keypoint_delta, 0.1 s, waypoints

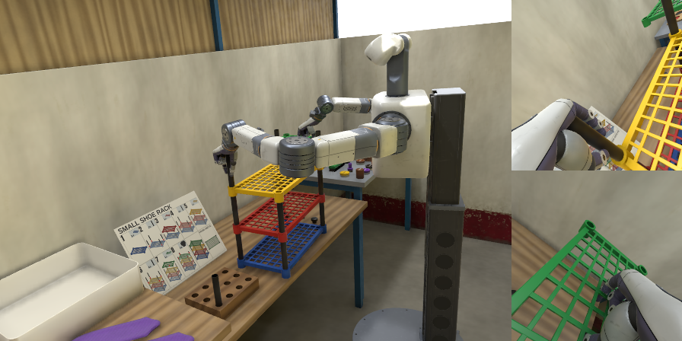R 212 495 1959, 0 100 0, -82 0 58, 32, tips 15 14 124, 15 77 125, 6 45 62, -10 43 56, -22 42 51. L -141 438 1423, -7 99 15, 43 17 -89, 15, tips 14 -30 125, 24 -61 126, 6 -59 125, -10 -40 60, -21 -39 55. Base. Camera 848, -3 30 95, 100 10 0

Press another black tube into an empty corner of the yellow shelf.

R501500500488500508511500491t501517498i502484497m500500500r501499501l501500501 L500502499502501497498499506t500504500i500497500m500497500r500500501l501500500 B500500500
